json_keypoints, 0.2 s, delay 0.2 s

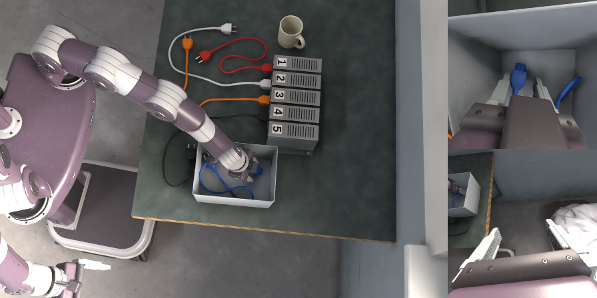R 296 -367 306, 68 7 -73, 17 -98 7, 94. L 611 90 34, 32 12 -94, -10 -98 -17, 50. Base. Camera 608 -397 1675, -6 31 -95, 98 19 0
{"right": {"points": [214.4, -374.9, 393.9, 285.9, -310.6, 302.2, 305.5, -422.6, 309.8]}, "left": {"points": [572.0, 75.0, 146.4, 607.0, 55.5, 28.0, 614.3, 124.2, 39.6]}, "base": [0.0, 0.0, 0.000]}

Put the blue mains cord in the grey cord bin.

{"right": {"points": [214.2, -374.9, 394.0, 285.7, -310.6, 302.3, 305.4, -422.6, 309.9]}, "left": {"points": [572.4, 75.7, 159.0, 607.9, 55.7, 40.8, 614.6, 124.4, 51.9]}}
